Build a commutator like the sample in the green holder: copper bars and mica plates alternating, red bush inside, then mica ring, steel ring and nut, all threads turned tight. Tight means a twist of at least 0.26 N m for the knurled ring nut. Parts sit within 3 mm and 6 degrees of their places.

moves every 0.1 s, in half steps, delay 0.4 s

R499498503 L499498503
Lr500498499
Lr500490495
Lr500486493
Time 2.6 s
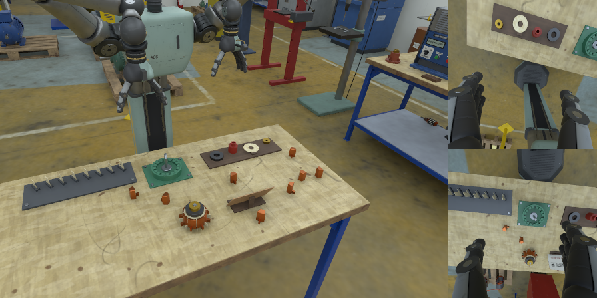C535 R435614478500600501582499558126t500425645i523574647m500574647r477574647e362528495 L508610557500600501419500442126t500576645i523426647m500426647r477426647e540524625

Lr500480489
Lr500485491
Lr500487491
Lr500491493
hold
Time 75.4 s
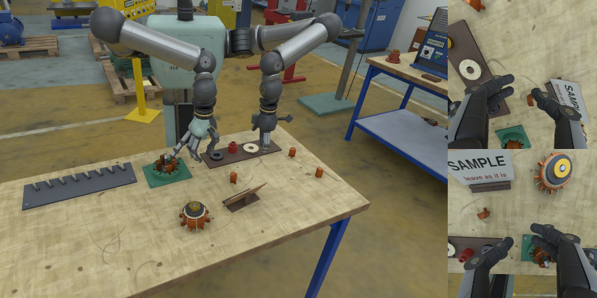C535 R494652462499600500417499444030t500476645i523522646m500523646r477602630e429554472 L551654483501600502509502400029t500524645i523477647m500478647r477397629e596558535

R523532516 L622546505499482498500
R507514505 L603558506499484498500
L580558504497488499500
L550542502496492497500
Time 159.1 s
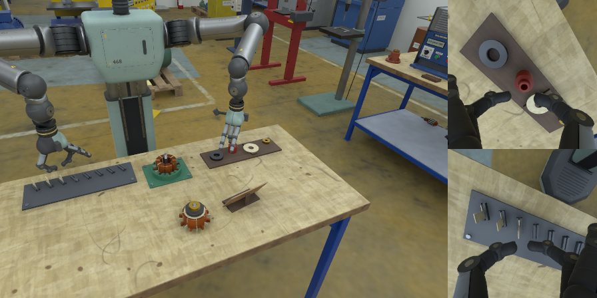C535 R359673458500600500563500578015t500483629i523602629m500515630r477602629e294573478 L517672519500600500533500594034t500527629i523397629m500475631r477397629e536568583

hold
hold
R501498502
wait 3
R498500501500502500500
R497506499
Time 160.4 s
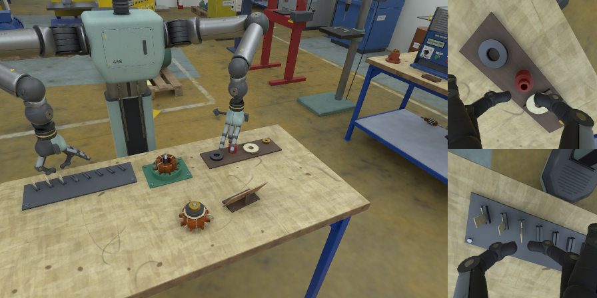C535 R358675458500600500564500577015t500483629i523602629m500515630r477602629e294574478 L517672519500600500533500594034t500527629i523397629m500475631r477397629e536568583

R499512503
Rt500504500m500495500
R499500503t500504500m500495500
Rm500495500
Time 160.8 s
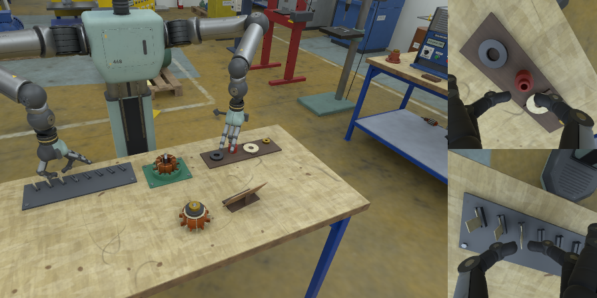C535 R358680457500600500565500576012t500484629i523602629m500514630r477602629e295576477 L517672519500600500533500594034t500527629i523397629m500475631r477397629e536568583

Rt500504500m500495500
Rt500504500m500496500
Rt500500499m500499500
Rt500501498i500498502m500497497r500498502
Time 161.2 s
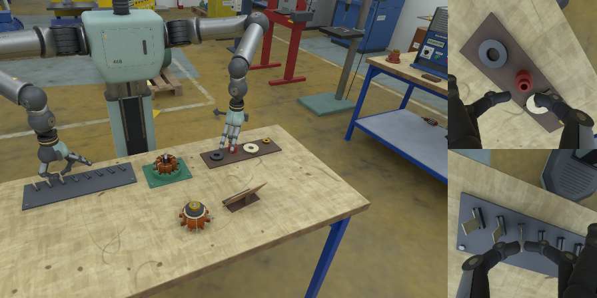C535 R358681458500600500565500576002t500489629i523602629m500508631r477602629e295576477 L517672519500600500533500594034t500527629i523397629m500475631r477397629e536568583

Rt500502497i500494505m500494495r500495505
Rm500494496r500494505
Rt500503498i500494505r500494505
Rt500503499i500494505m500495498r500494505
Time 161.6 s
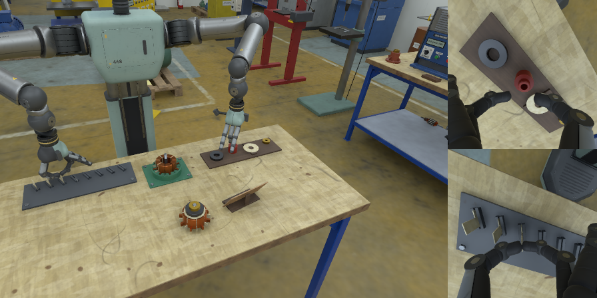C535 R358681458500600500565500576000t500490629i523602629m500506631r477602629e295576477 L517672519500600500533500594034t500527629i523397629m500475631r477397629e536568583

R499490503i500493505r500493505
R501476502i500493505
R505456502500496500500r500494504
R513438505500490500500i500495503r500494504
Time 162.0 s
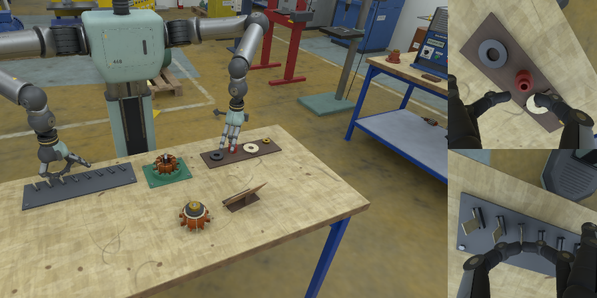C535 R358681458500600500565500576000t500490628i523596635m500505630r477596635e295576477 L517672519500600500533500594034t500527629i523397629m500475631r477397629e536568583

R535424508500474500500e524460490
R561420511500456500500e549446478
R594430515500434500500i500496502
R616450519501418502500
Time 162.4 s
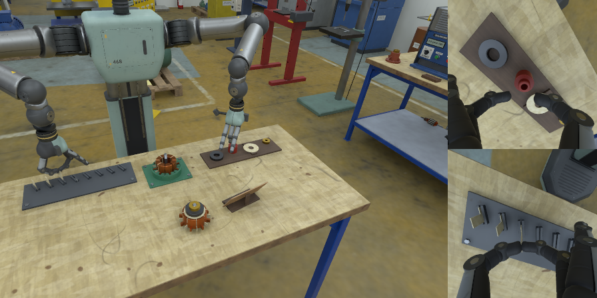C535 R360672458500600500562500579000t500490629i523589640m500505630r477588640e295573478 L517672519500600500533500594034t500527629i523397629m500475631r477397629e536568583

R630470521501408502500
R633486522500404500500i500496502e631468463
R631494523501404497500e633474476
R631498523502404499500e637480485
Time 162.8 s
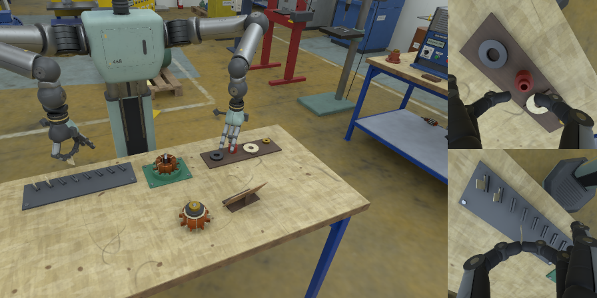C535 R379657461500600500519500598000t500490629i523584643m500505630r477585642e310562471 L517672519500600500533500594034t500527629i523397629m500475631r477397629e536568583

R634500524499402498500e640486495
R636502523499402498500e637490507
R633510522499402498500e635498517
R623520520499408498500e627508523
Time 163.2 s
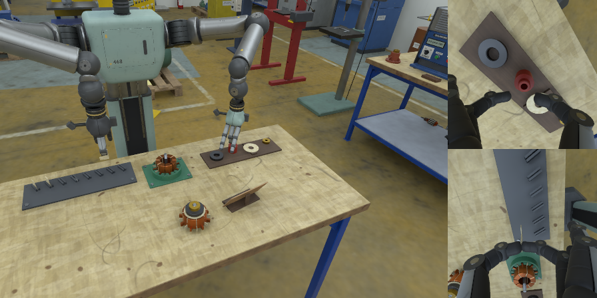C535 R408656466500600500449500586000t500490629i523581644m500505630r477585642e339556465 L517672519500600500533500594034t500527629i523397629m500475631r477397629e536568583

R606530517499422498500e611512527
R584534513499438498500
R553526508499458498500
R527516505499476498500
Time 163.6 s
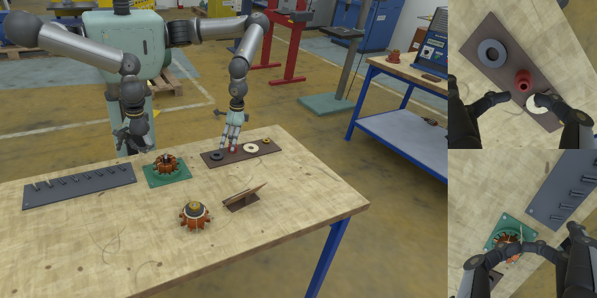C535 R437658471500600500405500531000t500490629i523580644m500505630r477585642e369555469 L518672519500600500533500594034t500527629i523397629m500475631r477397629e536568583

R508506503499490498500
hold
hold
hold
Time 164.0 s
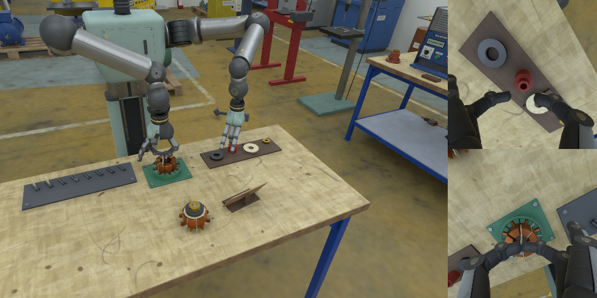C535 R451664473501600500400501497000t500490629i523580644m500505630r477585642e383557473 L518672519500600500533500594034t500527629i523397629m500475631r477397629e536568583

hold
hold
R496498500
R493498499
hold
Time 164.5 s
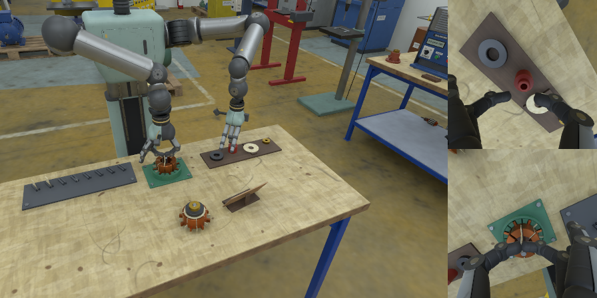C535 R451665473501600500400501495000t500490629i523580644m500505630r477585642e383558474 L518672519500600500533500594034t500527629i523397629m500475631r477397629e536568583

hold
hold
hold
hold
hold
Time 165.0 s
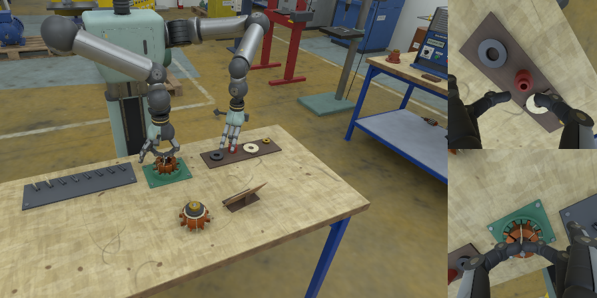C535 R451665473501600500400501495000t500490629i523580644m500505630r477585642e383557473 L518672519500600500533500594034t500527629i523397629m500475631r477397629e536568583

R497500504502502499500
R497502504504502498500
R497508504
R498514501
R498520501
R498526501
R496526502
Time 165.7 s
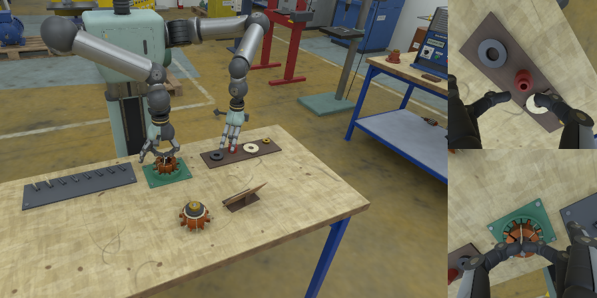C535 R451665473502600501400502496000t500490629i523580644m500505630r477585642e382558473 L518672519500600500533500594034t500527629i523397629m500475631r477397629e536568583

R496524502
R496520502
R498512501
R498506501
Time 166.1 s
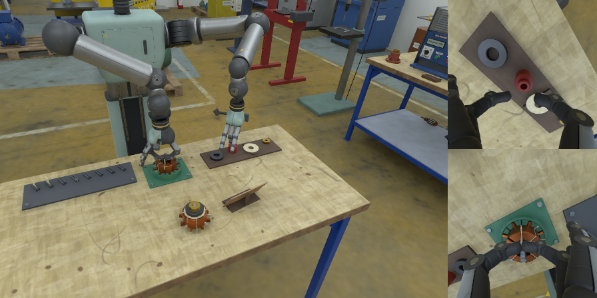C535 R451670473502600501400502496000t500490629i523580644m500505630r477585642e383561472 L518672519500600500533500594034t500527629i523397629m500475631r477397629e536568583

hold
hold
hold
Rt500502499i500499500m500497498
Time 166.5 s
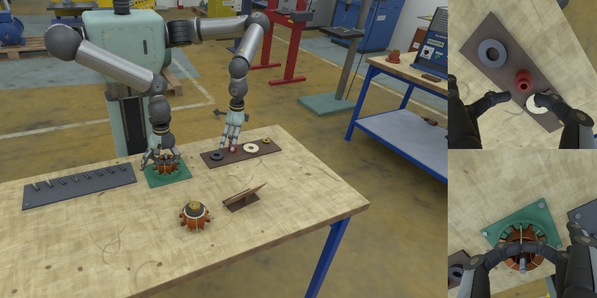C535 R451674473502600501400502496000t500490629i523580644m500505630r477585642e384564472 L518672519500600500533500594034t500527629i523397629m500475631r477397629e536568583

R496500502t500500499i500499500m500499500
Rt500499500i500501500m500501500
Rt500499500i500501500
Rt500499500m500501500
R497494499t500498500m500501500
R496480500500502500500t500494500i500501499m500506500r500501499
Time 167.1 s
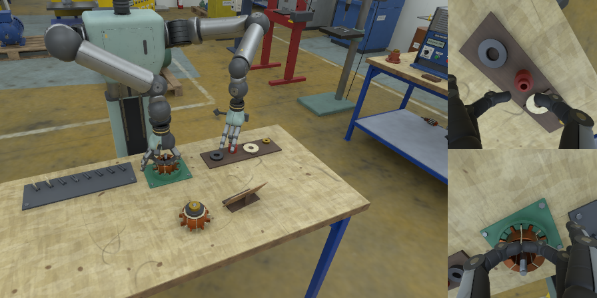C535 R451675473502600501400502496000t500490629i523579645m500506630r477585642e384564472 L518672519500600500533500594034t500527629i523397629m500475631r477397629e536568583

R494462501500504500500t500493500i500511493m500509500r500509494
R477444498500514500500t500495500i500514492m500507500r500510493
R454434493500528500500t500498500i500515490r500511492
R423444488500546500500i500512491r500509493
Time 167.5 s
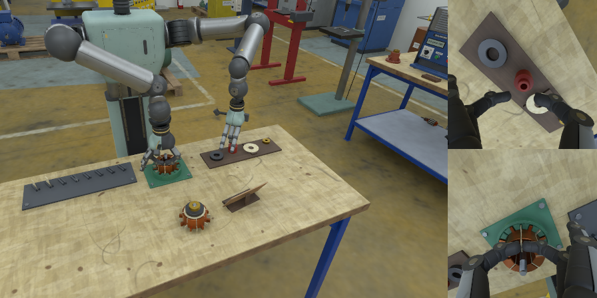C535 R451673473502600501400502497003t500487629i523580644m500508630r477585642e384563472 L518672519500600500533500594034t500527629i523397629m500475631r477397629e536568583

R398466483501562502500i500505496m500501500r500508493e406484476
R380484478501574502500r500506495e390496475
R368494475501584502500i500504497e376506478
R364498477501586502500i500504496e373512486
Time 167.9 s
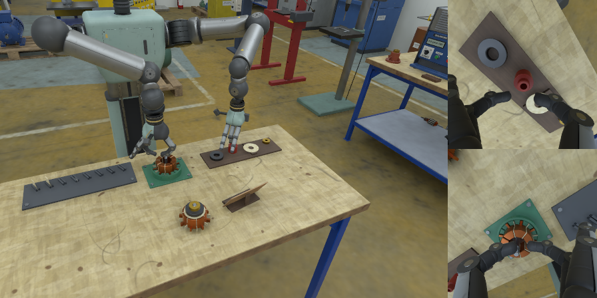C535 R442661471502600501402502518014t500483629i523595635m500515630r477596634e372557469 L518672519500600500533500594034t500527629i523397629m500475631r477397629e536568583

R363500478501586502500i500504496e372514497
R363500478501586502500
R364500477501588502500
R364500477501588502500
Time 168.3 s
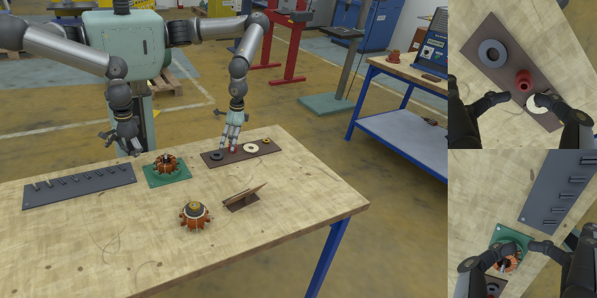C535 R415659466502600501429501571015t500483629i523599632m500515631r477603629e345557465 L517672519500600500533500594034t500527629i523397629m500475631r477397629e536568583

R363504475499588503500e377528540
R367518478499586503500e387532546
R374534479499582503500e401538548
R388548481501572502500
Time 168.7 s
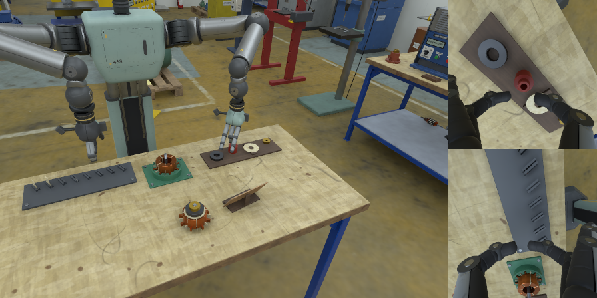C535 R385659460501600501488499599015t500483629i523598633m500516631r477603629e316562469 L517672519500600500533500594034t500527629i523397629m500475631r477397629e536568583

R411554485500556500500
R440546491498538501500
R467528496498522501500
R486512498
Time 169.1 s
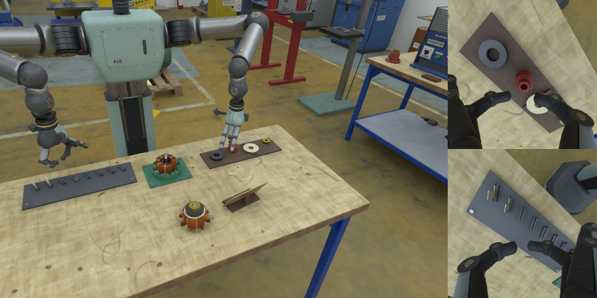C535 R358666455501600501547499588015t500483629i523598633m500516631r477603629e293570479 L517672519500600500533500594034t500527629i523397629m500475631r477397629e536568583

R496502502499502503500
hold
R501498502500500500500
hold
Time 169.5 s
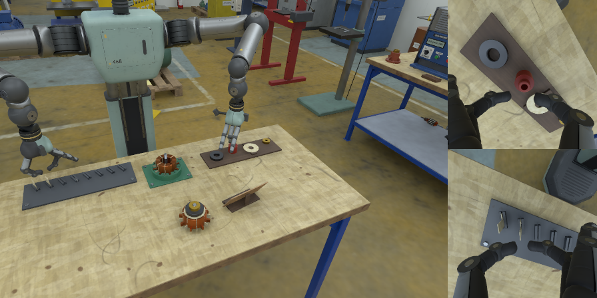C535 R349673453501600500564499577015t500483629i523598633m500516631r477603629e287576484 L517672519500600500533500594034t500527629i523397629m500475631r477397629e536568583

R497502504
R496506502500502500500
R498512501
R501518502
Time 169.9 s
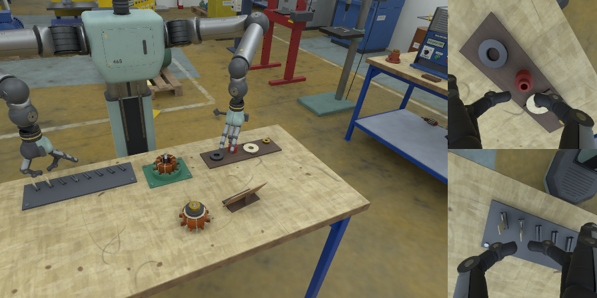C535 R349673453500600500564500577015t500483629i523598633m500516631r477603629e288575483 L517672519500600500533500594034t500527629i523397629m500475631r477397629e536568583

R501522502
R498522501t500502500m500498500
R498518501t500505500m500495500
R499512503
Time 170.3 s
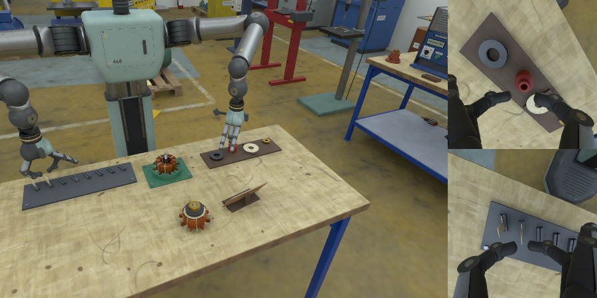C535 R348676453500600500564500576015t500483629i523598633m500516631r477603629e288576483 L517672519500600500533500594034t500527629i523397629m500475631r477397629e536568583

R501506502t500504500m500495500
R501500502t500504500m500495500
Rm500495500
Rt500504500m500495500
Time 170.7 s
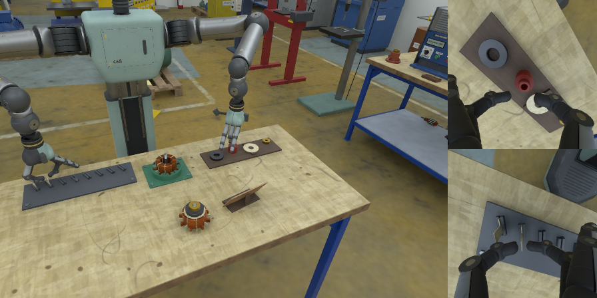C535 R348681453500600500564500576008t500486629i523598633m500512631r477603629e289578482 L517672519500600500533500594034t500527629i523397629m500475631r477397629e536568583

Rt500504500m500496500
Rt500500499m500499499
Rt500501498i500503497m500496497r500498502
Rt500502497i500499501m500494495r500494505
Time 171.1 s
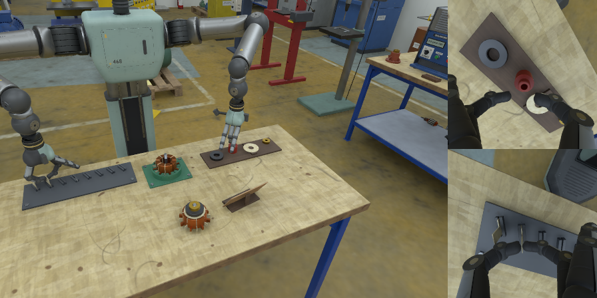C535 R348681453500600500564500576000t500489629i523598633m500507631r477603629e289578482 L517672519500600500533500594034t500527629i523397629m500475631r477397629e536568583

Ri500496503m500494496
Ri500494504r500494505
Rt500503499i500494504m500495498r500494505
Ri500493504r500494505
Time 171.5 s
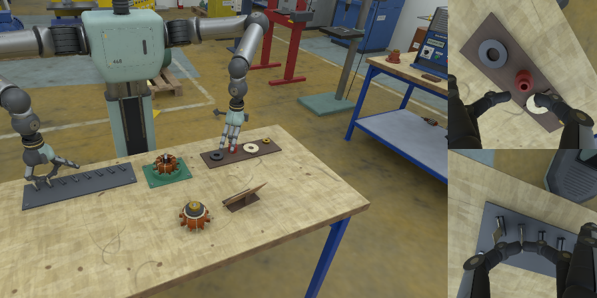C535 R348681453500600500564500576000t500490628i523598634m500506630r477601631e289578482 L517672519500600500533500594034t500527629i523397629m500475631r477397629e536568583

R501498502i500493504r500493505
R502498504i500493504
Ri500493504
Ri500493504r500498501
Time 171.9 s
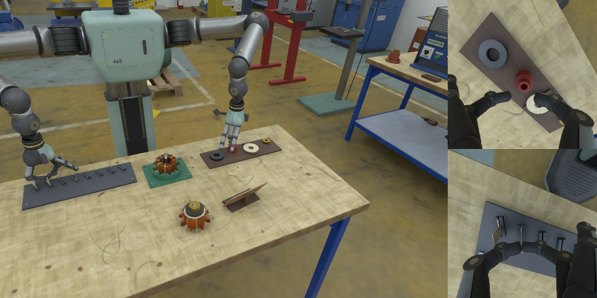C535 R348681453500600500564500576000t500490628i523591638m500506630r477594637e289578482 L517672519500600500533500594034t500527629i523397629m500475631r477397629e536568583

Ri500494503r500498501
Rr500497502
R501494502i500497501r500496502
R501484502
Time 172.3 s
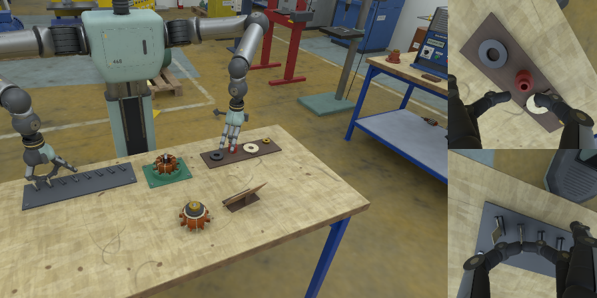C535 R349681453500600500564500576000t500490628i523582643m500505630r477589640e289578482 L517672519500600500533500594034t500527629i523397629m500475631r477397629e536568583

R501466502
R502446504500496500500m500494497r500498501e500480504
R516430506500484500500r500497501e506470499
R538416510500468500500e519464489
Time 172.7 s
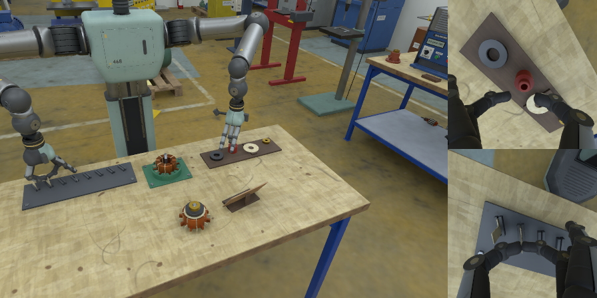C535 R349680453500600500564500576000t500490628i523578645m500505630r477584643e289577482 L517672519500600500533500594034t500527629i523397629m500475631r477397629e536568583

R567414514500446500500e542454473
R596422520501422502500r500497501e575436457
R616440524501406502500e602422453
R624460527500398500500e615428458
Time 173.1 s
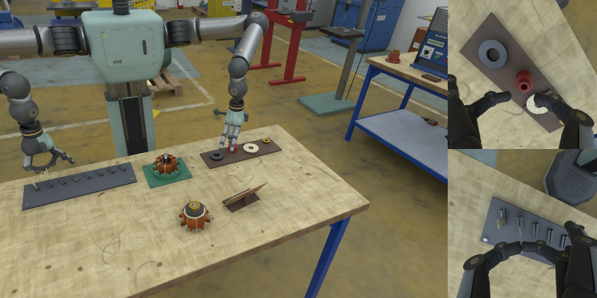C535 R353665454501600500555500584000t500490628i523577645m500505630r477581644e289572482 L517672519500600500533500594034t500527629i523397629m500475631r477397629e536568583

R628476527502394499500e620448460
R629490529502392499500e627466463
R631498528502390499500e631474472
R628500527501392497500e628478485
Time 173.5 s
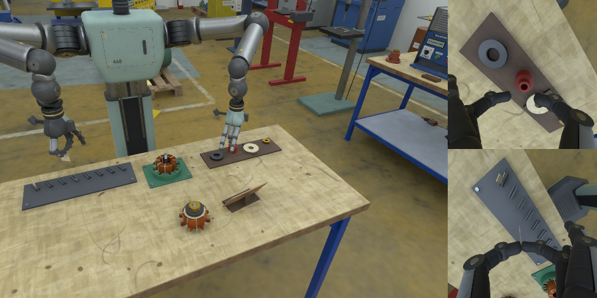C535 R377652459500600500490500599000t500490628i523577645m500505630r477578645e309557474 L517672519500600500533500594034t500527629i523397629m500475631r477397629e536568583

R628500527501394497500e626492490
R629498529501394497500
R629498529501390497500
R628496527499392498500
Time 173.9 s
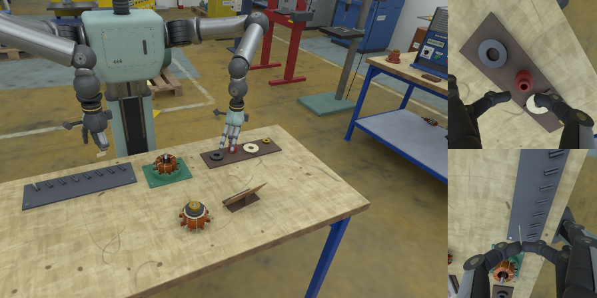C535 R406651465500600501420499560000t500490628i523577645m500505630r477578645e337550468 L517672519500600500533500594034t500527629i523397629m500475631r477397629e536568583

R621498526499398498500
R610500525501406497500e607492542
R589502519501422497500
R560508513498446496500
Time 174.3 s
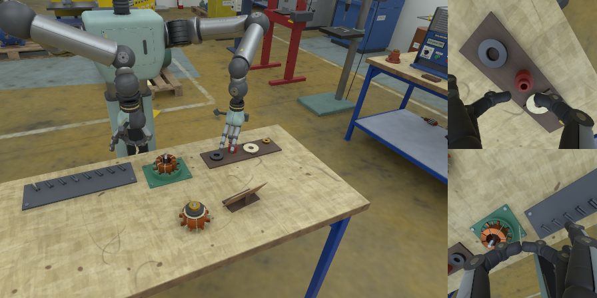C535 R435651471500600501402500482000t500490628i523577645m500505630r477578645e366548471 L518672519500600500533500594034t500527629i523397629m500475631r477397629e536568583

R535524508498466496500
R512542503499484498500
R501548502
R498546501
